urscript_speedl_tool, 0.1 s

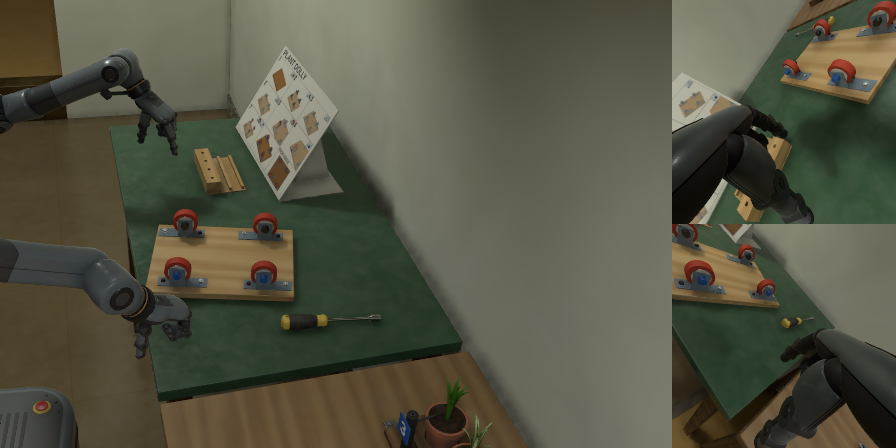R -223 1076 1090, 0 100 1, 76 -1 65, 61, tips 16 -6 123, 28 99 125, 6 44 74, -13 40 67. L -367 1078 1814, 0 100 1, -95 0 32, 61, tips 16 6 124, 28 -99 125, 6 -44 75, -13 -40 66. Base. Camera 2022, 5 58 81, 100 -9 0

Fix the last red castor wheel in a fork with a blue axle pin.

speedl(in_tool([-0.003, 0.000, 0.009, 0.03, -0.04, -0.04]), a=5) # right
rq_move(93) # right
set_thumb([0.000, 0.000, 0.000]) # right
set_index([0.000, 0.000, 0.000]) # right
set_middle([0.000, 0.000, 0.000]) # right
set_ring([0.000, 0.000, 0.000]) # right
speedl(in_tool([0.000, 0.000, 0.000, 0.00, 0.00, 0.00]), a=5) # left
rq_move(93) # left
set_thumb([0.000, 0.000, 0.000]) # left
set_index([0.000, 0.000, 0.000]) # left
set_middle([0.000, 0.000, 0.000]) # left
set_ring([0.000, 0.000, 0.000]) # left
set_base([0.000, 0.000, 0.00])
